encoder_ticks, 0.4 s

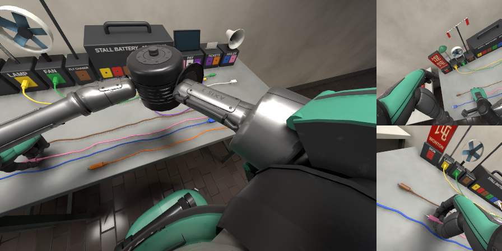R joints 95 -12 -95 85 -135 97 -67, 453 199 17, 7 8 -99, 96 -26 5, 7, tips 15 34 124, 23 56 125, 6 55 125, -10 40 59, -21 40 53. L joints 139 59 -65 102 95 -114 44, 410 259 439, 0 0 -100, -100 0 0, 96, tips 15 12 123, 21 -106 124, 4 -106 125, -13 -107 122, -28 -104 102. Torso joints 177. Base. Head -34 46. Camera 154 -46 388, 41 -39 -82, -55 -82 12
3134,1911,965,3012,517,3149,1289,7,15,34,124,23,56,125,6,55,125,-10,40,59,-21,40,53,3631,2720,1308,3204,3131,745,2544,96,15,12,123,21,-106,124,4,-106,125,-13,-107,122,-28,-104,102,177,0,0,2048,1656,2570

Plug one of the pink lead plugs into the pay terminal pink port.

3244,1915,1015,3018,656,3301,1457,0,17,52,118,22,47,122,6,47,122,-11,42,57,-21,41,52,3629,2720,1306,3205,3131,747,2544,96,15,12,123,21,-106,124,4,-106,125,-13,-107,122,-28,-104,102,178,0,0,2048,1656,2570
